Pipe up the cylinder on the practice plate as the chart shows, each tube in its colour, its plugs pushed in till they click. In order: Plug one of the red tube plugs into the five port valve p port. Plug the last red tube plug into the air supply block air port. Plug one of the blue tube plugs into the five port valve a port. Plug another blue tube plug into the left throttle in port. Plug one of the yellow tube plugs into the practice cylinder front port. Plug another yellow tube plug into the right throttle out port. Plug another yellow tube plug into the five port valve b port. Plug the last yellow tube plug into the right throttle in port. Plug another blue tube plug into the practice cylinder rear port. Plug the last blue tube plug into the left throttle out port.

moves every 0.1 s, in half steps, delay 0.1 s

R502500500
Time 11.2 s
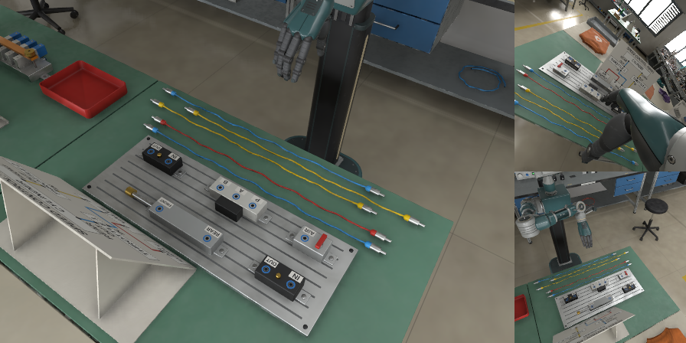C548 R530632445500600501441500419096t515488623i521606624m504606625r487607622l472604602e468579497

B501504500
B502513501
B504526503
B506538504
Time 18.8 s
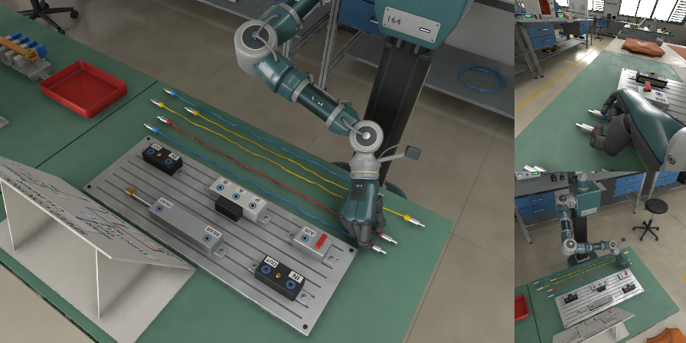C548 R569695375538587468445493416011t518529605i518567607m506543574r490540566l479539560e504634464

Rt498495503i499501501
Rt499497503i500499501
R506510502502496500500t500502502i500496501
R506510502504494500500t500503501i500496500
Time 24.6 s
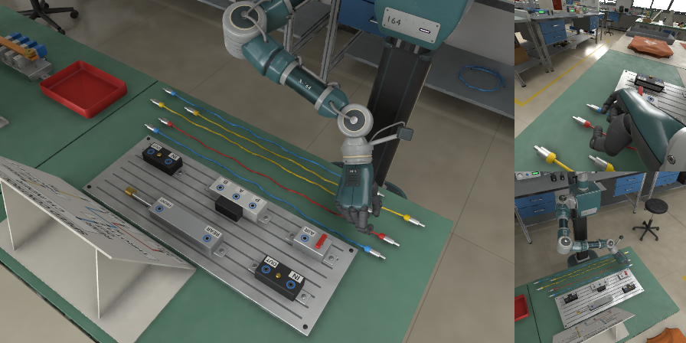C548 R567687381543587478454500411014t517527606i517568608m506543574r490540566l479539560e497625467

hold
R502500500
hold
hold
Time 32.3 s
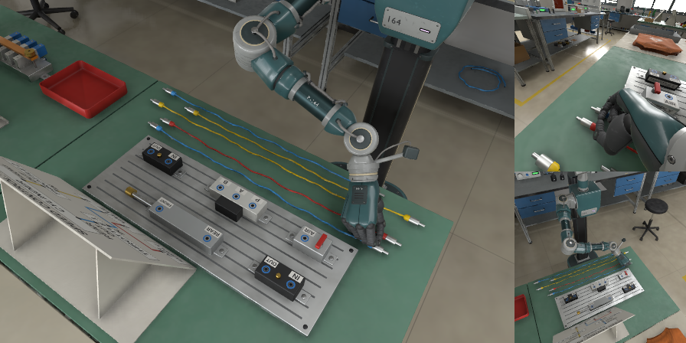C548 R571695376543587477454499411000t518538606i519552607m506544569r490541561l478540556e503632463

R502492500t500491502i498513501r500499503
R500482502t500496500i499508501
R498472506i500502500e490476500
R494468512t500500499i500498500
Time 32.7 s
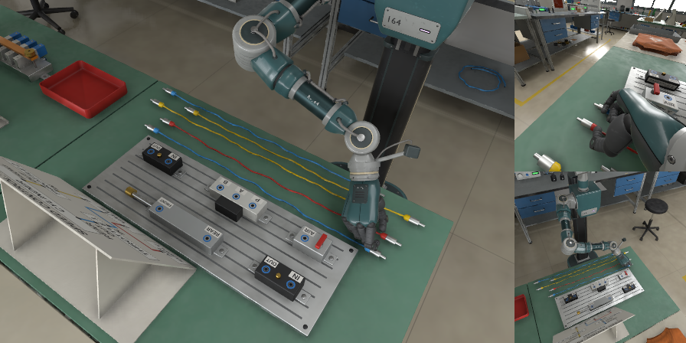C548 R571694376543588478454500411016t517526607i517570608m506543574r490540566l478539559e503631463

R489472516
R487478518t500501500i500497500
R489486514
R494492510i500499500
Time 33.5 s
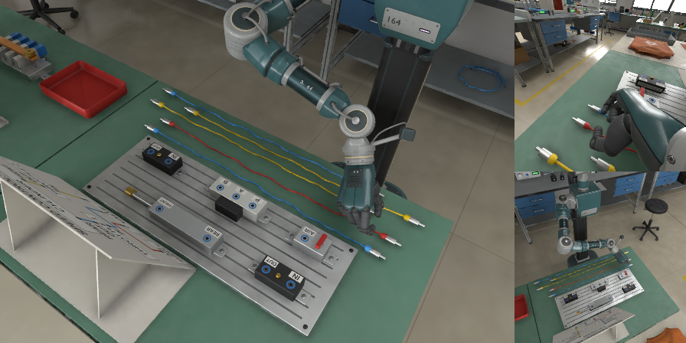C548 R568687380543587478454500411013t517527606i517567608m506543574r490540566l478539559e498626467

hold
hold
hold
R514500497500504500500
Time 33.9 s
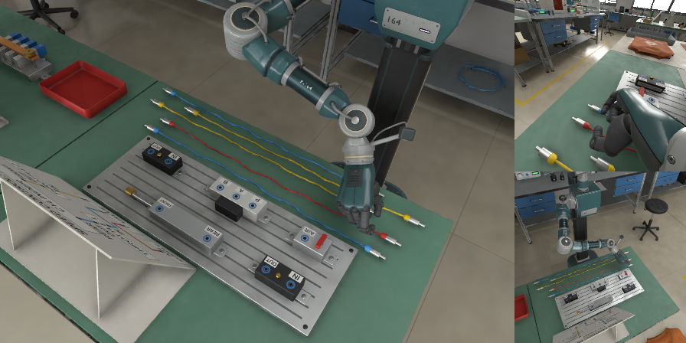C548 R568687380543587478454500411013t517527606i517567608m506543574r490540566l478539559e498626467

R530502495500510500500
R542512492500516500500
R546522492500518500500e541528468
R534530493500514500500
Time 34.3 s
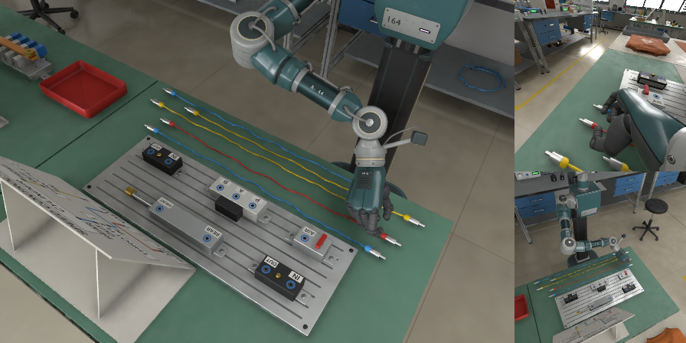C548 R573689379541587474447500415013t517527606i517567608m506543574r490540566l478539559e502629464

R520534497
R508530502
R506522504
R504516504
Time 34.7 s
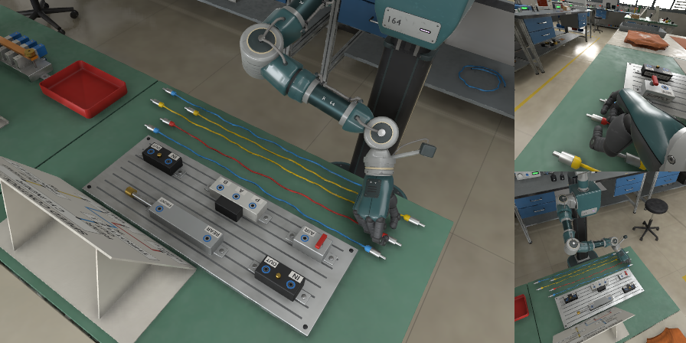C548 R577695378540587472443500418013t517527606i517567608m506543574r490540566l478539559e507634461

R504510502
R502504502
hold
hold
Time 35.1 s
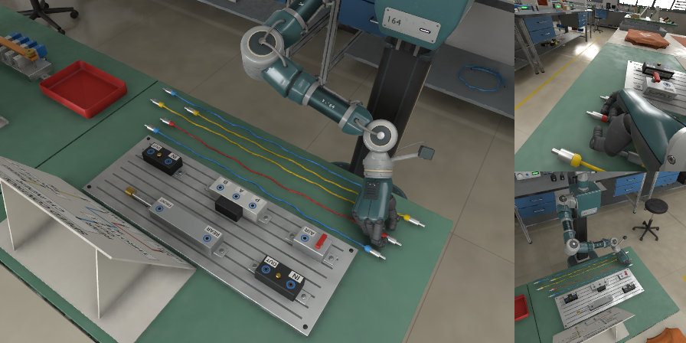C548 R577697378540587472443500418013t517527606i517567608m506543574r490540566l478539559e507636461

hold
R502502500
R502506500
R504508500
R504508500
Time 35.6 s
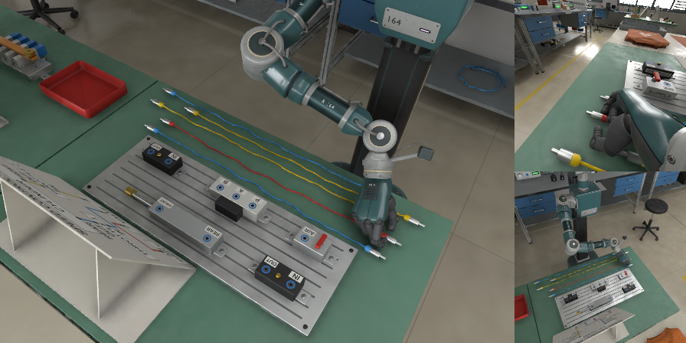C548 R577697378540587472443500418013t517527606i517567608m506543574r490540566l478539559e508636461

R502508500
R502500500
hold
hold
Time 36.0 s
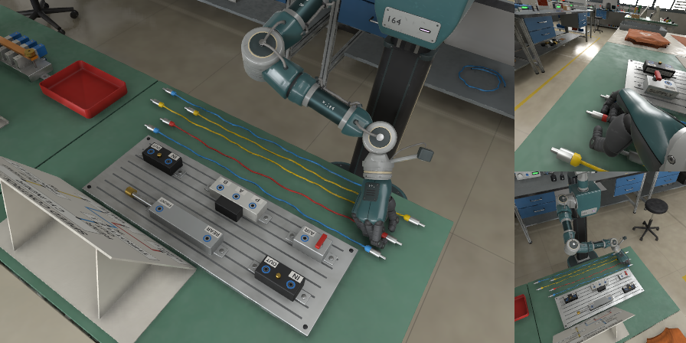C548 R577698378540587472444500417013t518527606i517567608m506543574r490540566l478539559e508637461

R502500502
hold
hold
hold
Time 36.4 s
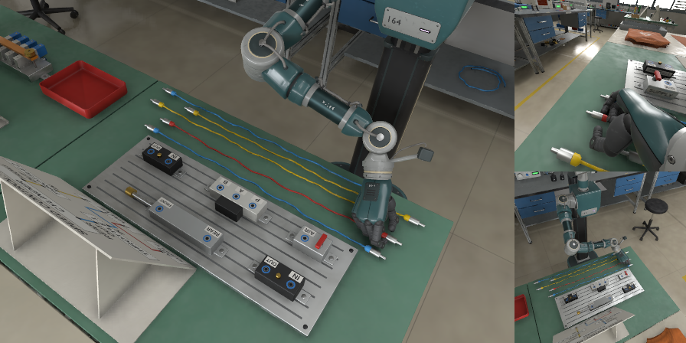C548 R577698378540587472443500417013t518527606i517567608m506543574r490540566l478539559e508637462

R502504500t500503500i501496500
R502508500t500504500i501495500
Rt500504500
Ri500495500
Rt499502500i500495500
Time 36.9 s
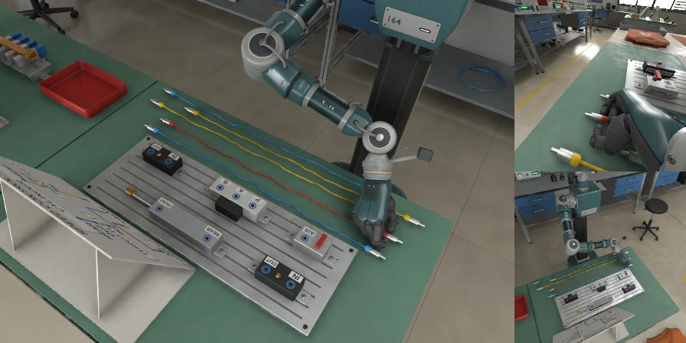C548 R577698378540587472444500417008t518530606i518563607m506543574r490540566l478539559e508637462

Rt499502500
Rt499503501i500496501
Rt499504501i500501501
Rt500508496i501492496m500500499r500500499l501500499
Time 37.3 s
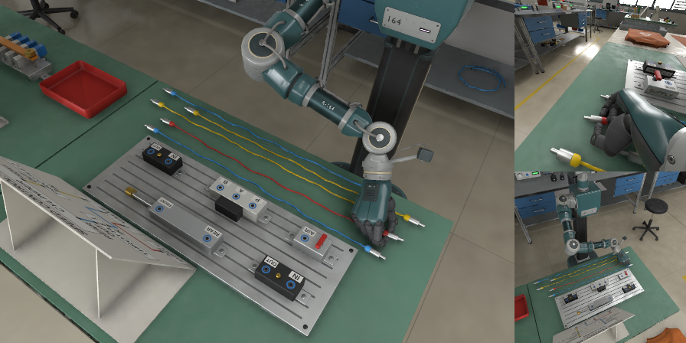C548 R577698378540587472443500418004t518532606i518559607m506543574r490540566l478539559e508637462

Rt502518490i504483489m500500497r500500497l501500497
Rt503524484i506477483
R502506502t502523485i505478485m500500497r500500497l501500497
Rt502523485m500500497r500500497l501500498
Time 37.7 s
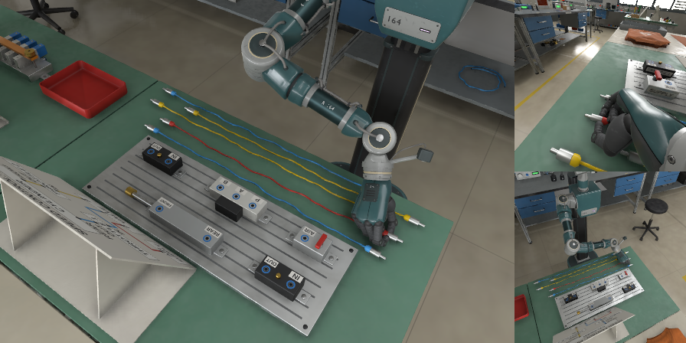C548 R577698378540587472443500418001t519535605i519557606m507543571r490540563l479539557e508637462

Rm500500497r500500497l500500498
Rm500500497r500500497l500500498
hold
R502504502t502521486i505479486m500500497r500501497l500501498
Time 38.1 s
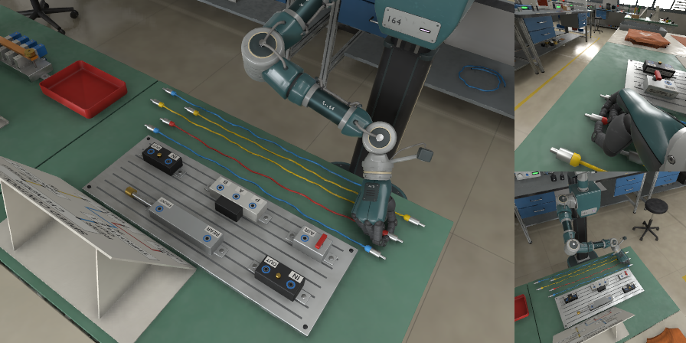C548 R577698378540587472444499417000t519535606i519558607m507543567r491540559l479539554e508637462

R502492502t501518489i504482489m500500497l500501498
R500472502502500502500t501515491i504484491
R494442502500498506500t500512492i503486492m500501498r499501499l500501499e486460491
R486422503499492514500t500508495i502490495m500501498r499501498l500501499e480438489
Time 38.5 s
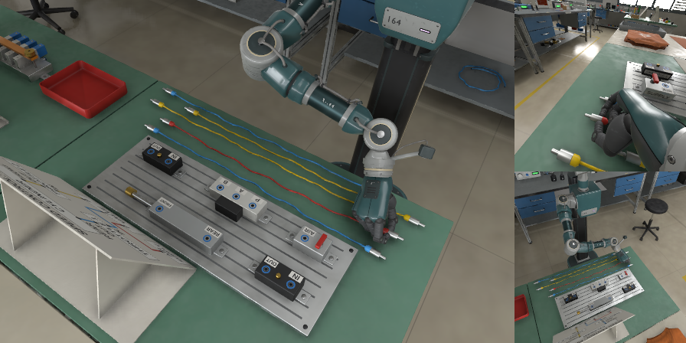C548 R577694379539588473444500417000t519535606i518557607m507543564r491541557l479540552e507636462

R474418507501486528500t499505497i501494497l500501499e478420487
R464424509502478540500t500505497m500501499r500501499l500501499
R456436508502476546500r500502500
R450448508502476546500t500506497
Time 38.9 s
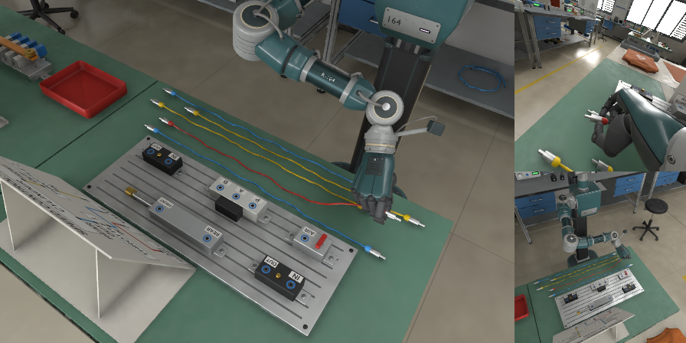C548 R569678380522595477455489411002t518534606i518557608m507545562r490542556l478542551e503621459

R442458510502476546500t500504498i501495498
R437466512502474546500e481430513
R433472511500474548500e481434519
R435476511500474548500e483444521
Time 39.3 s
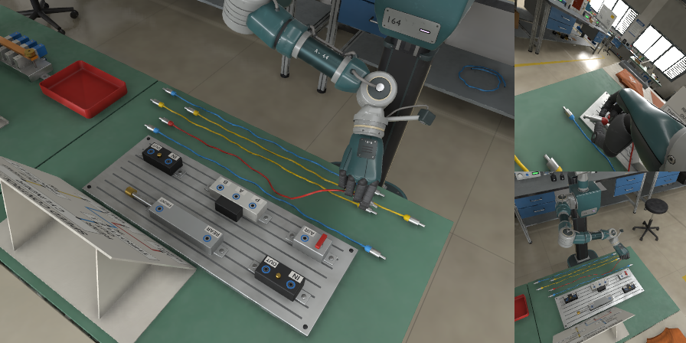C548 R555670382493598479478478405002t518534606i519558608m507545562r490543556l478542551e499606461

R431480511502476546500e483452525
R431484513502476546500e483458527
R431486513502476546500e483462529
R431488513502476546500e485462529
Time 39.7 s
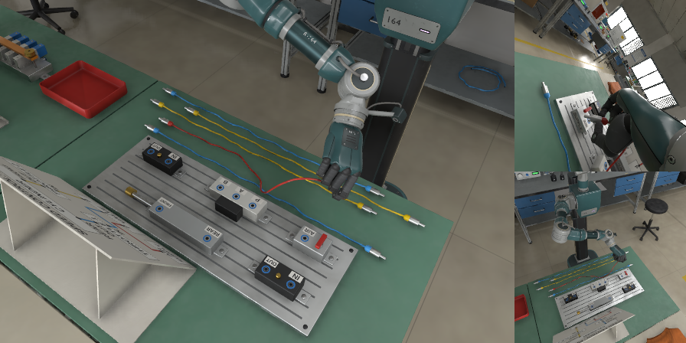C548 R539666384465591476504476403002t518534606i519558608m507545562r490543556l478542551e495595467

R429490513500476546500e485466531
R429490513500476546500
R429494513500476546500
R429500513502476546500e474512541
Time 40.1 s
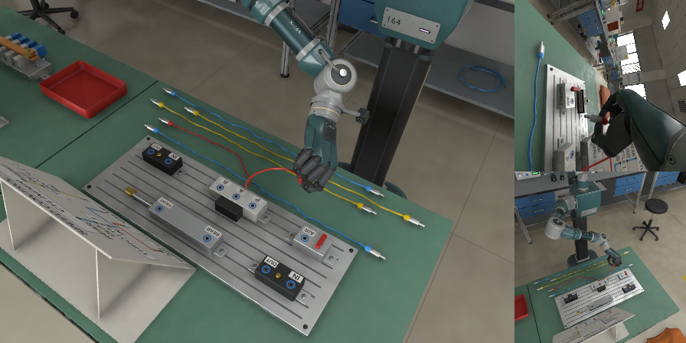C548 R523663387442575468528482406002t518534606i519558608m507545562r490543556l478542551e492588473

R427508513502476546500e464538555
R425516513500476544500i501495497e466552557
R433530511501482536500t500506497i501494496e470556553
R446542510499488524500t500504498i501495497e483548533
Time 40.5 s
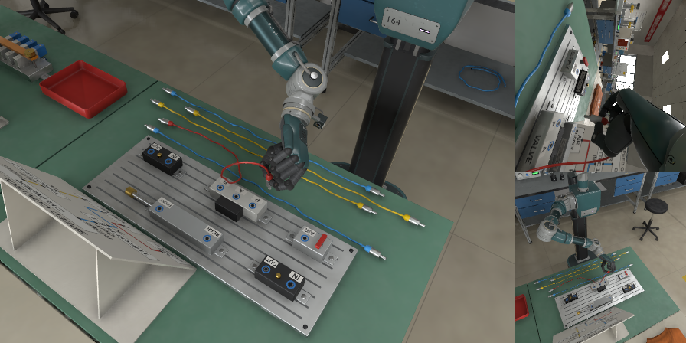C548 R506665389427554458548496412002t518534606i519558608m507545562r490543556l478542551e485593484

R468542505500494512500
R488532502
R500520502
R502510502
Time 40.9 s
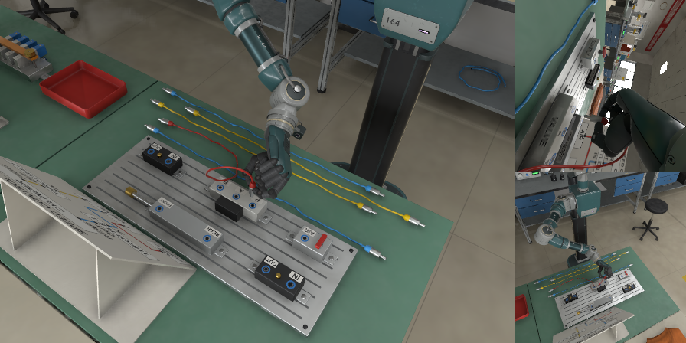C548 R500673390425548455552500414002t518534606i519557607m507545562r490543556l478542551e483601488

hold
hold
hold
hold
R502510496492500496500
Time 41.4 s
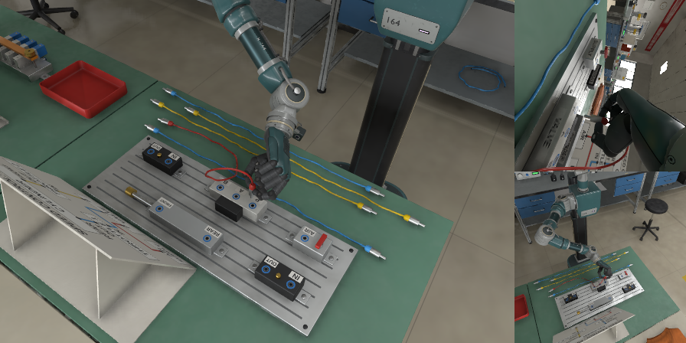C548 R500673390425548455552500414002t518534606i519557607m507545562r490543556l478542551e483602488

R502520494486500491500
R502524496490500494500
R504520498
R506516498
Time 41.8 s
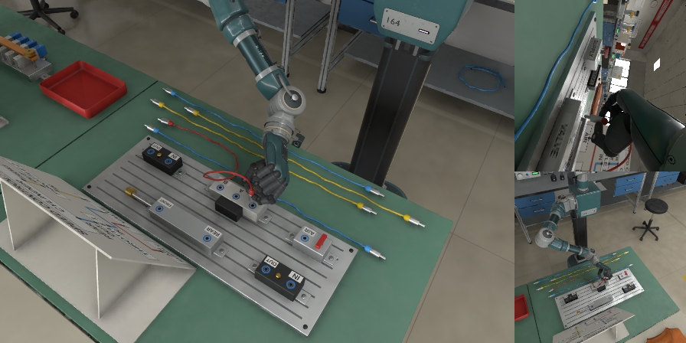C548 R500677389427548452551492414002t518534606i519557607m507545562r490543556l478542551e483607489

R504512500
R502508502
hold
hold
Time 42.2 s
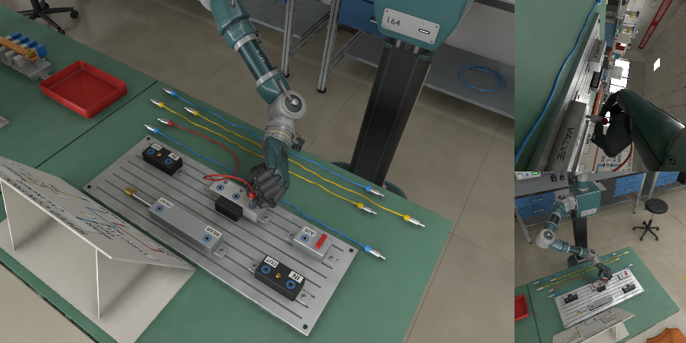C548 R500680389427548452551492415002t518534606i519557607m507545562r490543556l478542551e483609489

Rt501506497i501494497
Rt501509496i501491496m500500501l500500501
R500502500t502515492i503486492m500500502r500500501l501499501
R500502500498500500500t503522486i505480486
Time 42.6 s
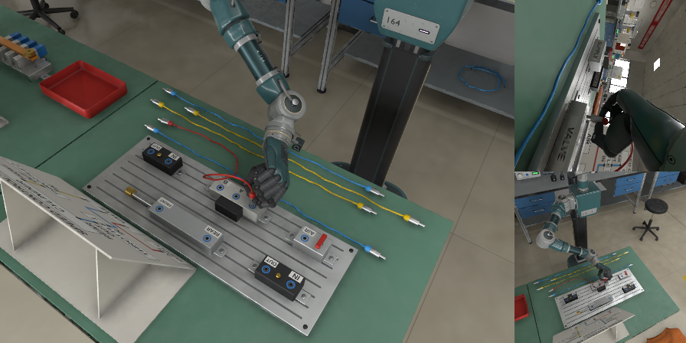C548 R500680389427548452551492415002t518534606i518557607m507545563r490543556l478542551e483610489

R500504500t503524484i505479484
R502508502498500498500t503525484i505478484m500500499r500500499l500501500
R502512502496500498500
R502516502496500498500t504524484e502514500
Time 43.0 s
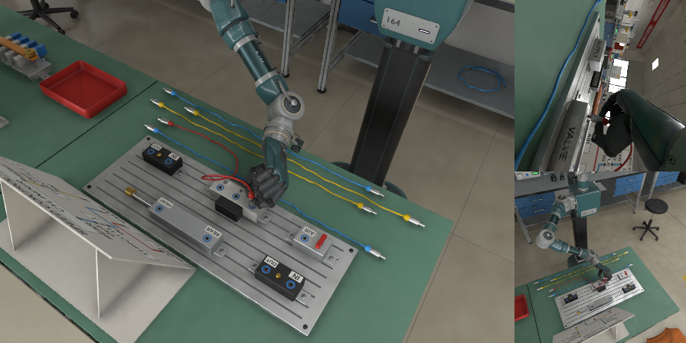C548 R500680389427548451551490415001t518535606i519557607m507545563r490543556l478542551e483611489

R502522502494500496500e502518502
R502528504492500494500
R502536506
R500538506498500498500
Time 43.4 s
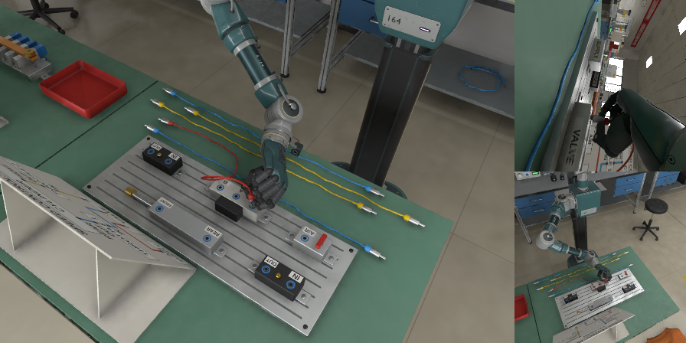C548 R500682389429547448551484415001t515536605i519557607m507545563r490543556l478542551e483614490

R500536506t506523485
hold
hold
hold
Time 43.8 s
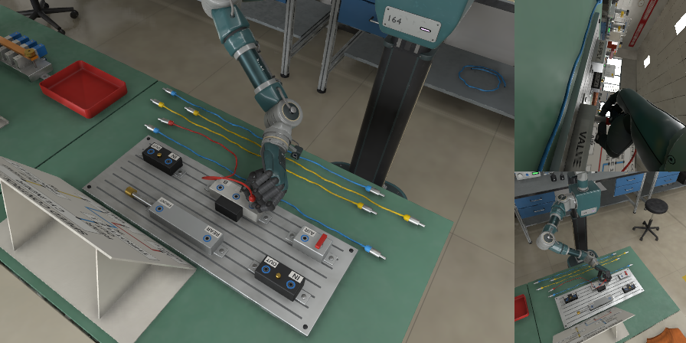C548 R500684389429546447551483416000t512536604i519558607m507545563r490543556l478542551e483616490

R500514504506500500500
R500506502510500502500
R502498502510500506500
R502492502510500506500
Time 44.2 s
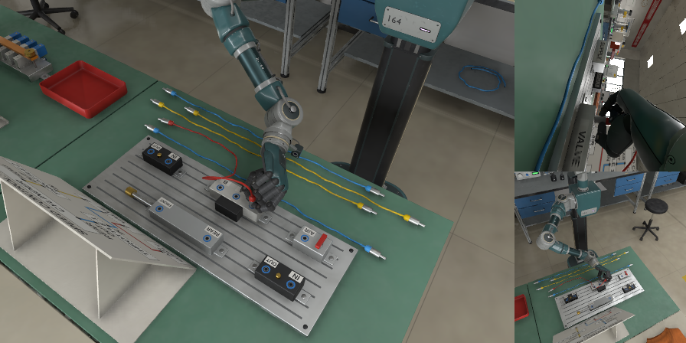C548 R500684389428548449551486415000t513536605i519557607m507545563r490543556l478542551e483615490

hold
R502494502
hold
hold
R502498502t503513493i502487492
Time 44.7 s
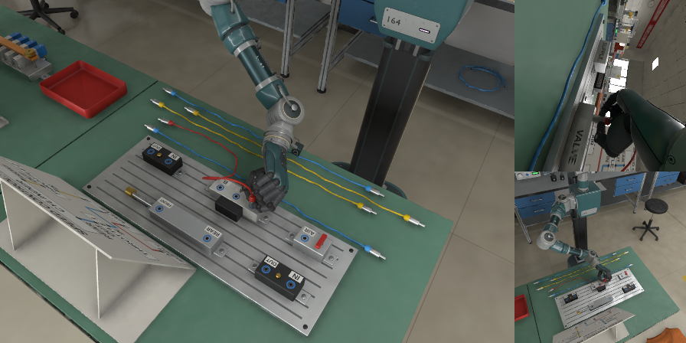C548 R500683389427548451551490415000t515536605i519557608m507545563r490543556l478542551e483613489

Rt499500500i500499500
R508498504t499499500i499500500
R514496509t499498500i498501500
R523488515t500498500i499501499
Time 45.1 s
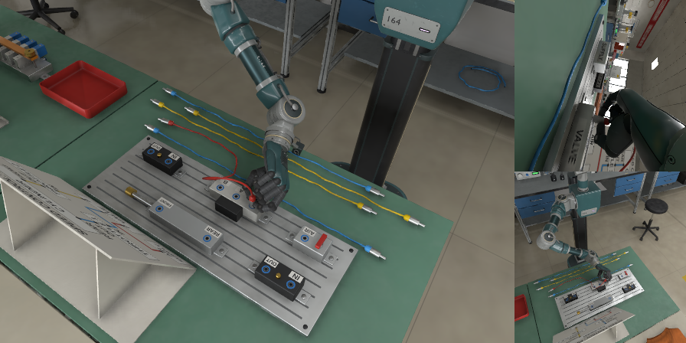C548 R501683390427548451551490415003t514535606i519560609m507545563r490543556l478542551e483613489

R533476523t500497500i499502499e498484502
R537454527t501492500i499508499m500499504r500498503l501498502
R531438533500502500500t502494500m500499506r500497504l500499503
R492446554502512494500i499505500m500500506r500498506l500498505
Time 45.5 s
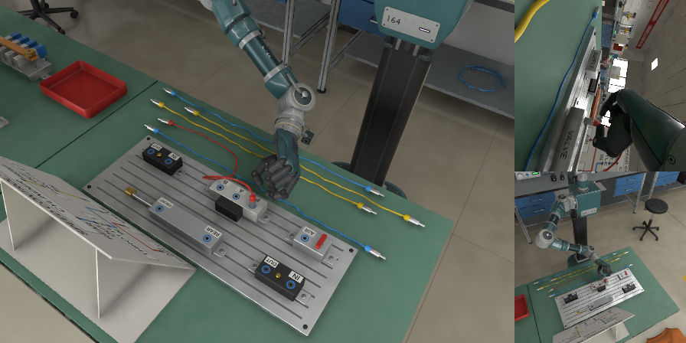C548 R507676395427548451551490415011t514529606i518565608m507544565r490542558l478541552e482610490

R451466576504524490500t502499501m500500506l500499503
R424484589505532486500m500500505r500500502e480478587
R418494589505536484500r500500502l500500502e486484588
R416500587505538484500m500500502r500500502e490492590
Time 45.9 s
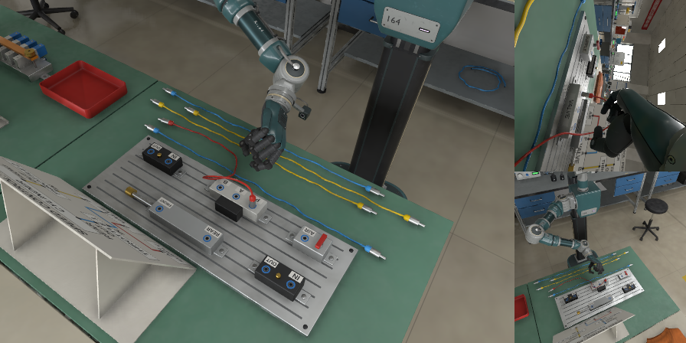C548 R496670411424555466534489407014t517527607i517567608m507544573r490540562l478540556e479604504

R419504585505538484500r500500502e498510596
R417506585505538484500r500500502l501500501e502512598
R416508587505538484500r500500502l501500501e506502590
R417510585505538484500e509492580
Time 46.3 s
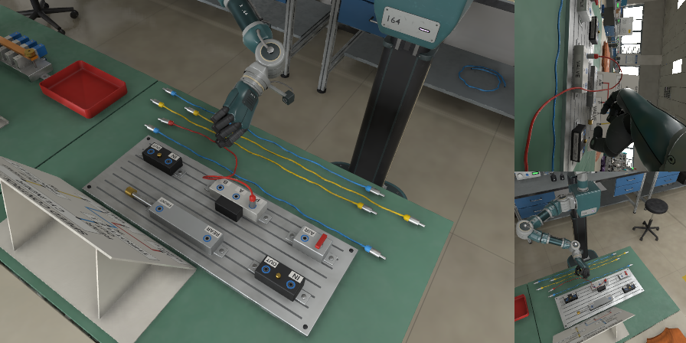C548 R478672431425565489506490401014t517526607i517567608m507544574r490540565l478540558e478605524

R417512585505536484500l500499501
R417516585505536484500
R417520585505538484500
R419528583505536484500
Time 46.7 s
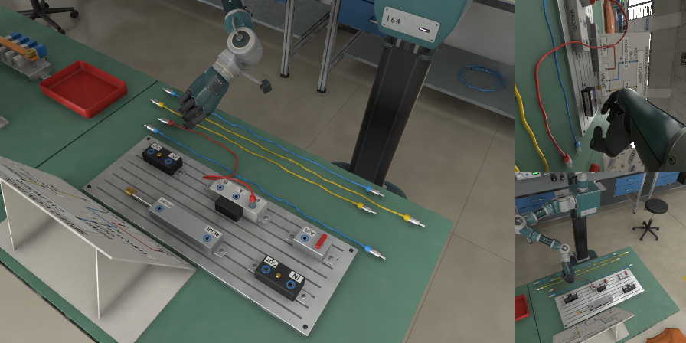C548 R460675450433574510478494403014t517526607i517567608m507544574r490540566l478539559e481604540

R423534577505530486500
R440540560504520492500
R460542540502512496500
R483534521
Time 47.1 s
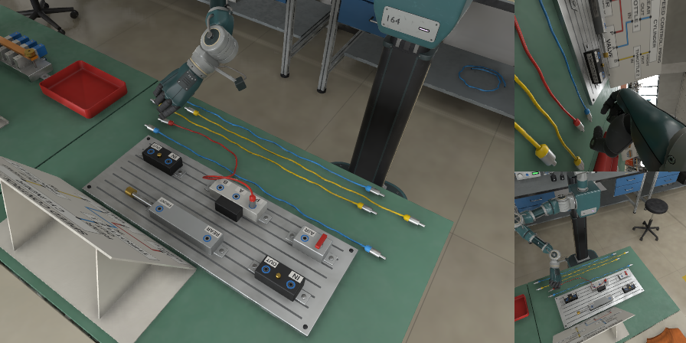C548 R445683465443579524460500408014t517526607i517567608m507544574r490540566l478539559e484605549

R496522510
R500510502
hold
hold
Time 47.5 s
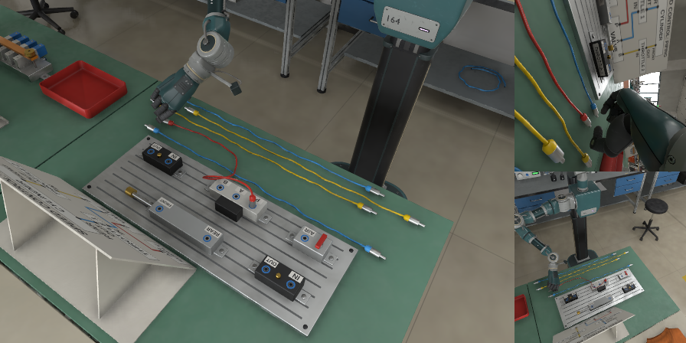C548 R443688467444579525459500409014t517526607i517567608m507544574r490540566l478539559e484606549

hold
hold
hold
R504496500
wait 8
R510512498506500510500
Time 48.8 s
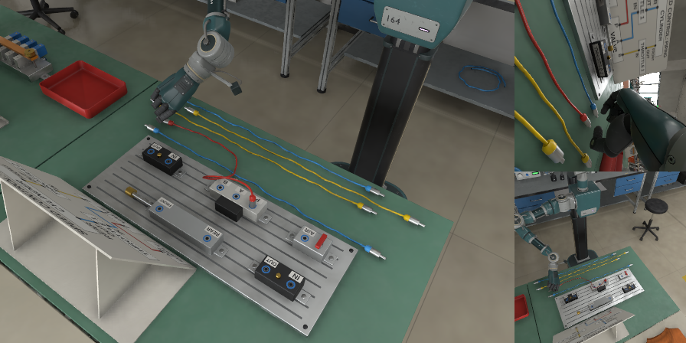C548 R444688467444579525459500409014t517526607i517567608m507544574r490540566l478539559e484606549

R518524499511500522500
R518530497513500527500
R512530496511500524500
R508526500505500516500
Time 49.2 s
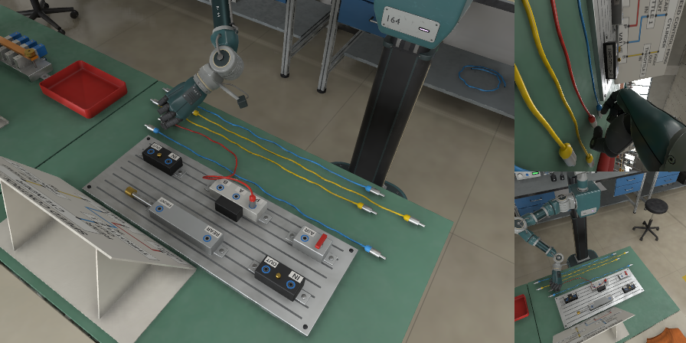C548 R446692466433568530459500409014t517526607i517567608m507544574r490540566l478539559e482609543

R504520502
R492512506
R482506509
R486506507
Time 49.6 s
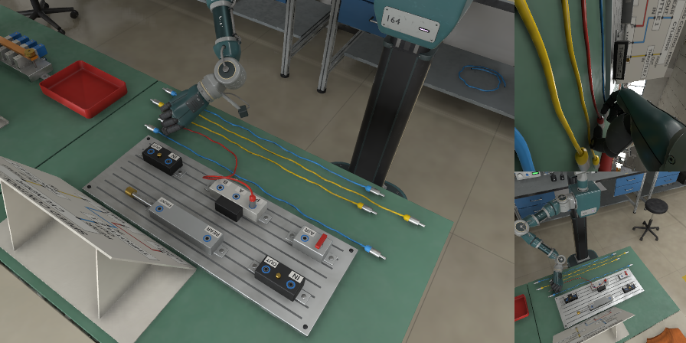C548 R445696467430564531459499409014t517526607i517567608m507544574r490540566l478539559e481611538

R498508504
R502508500t501500500
hold
Rt502500501
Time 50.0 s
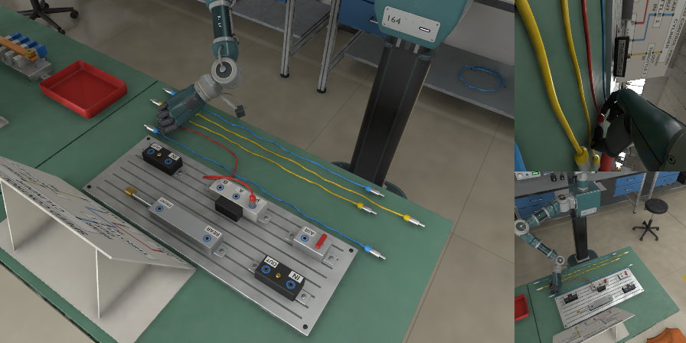C548 R443696468430564531459499409013t516527606i517567607m507544574r490540566l478539559e481611539

hold
Rt503499501
Rt503501501i500499501
Rt502504501i501495501
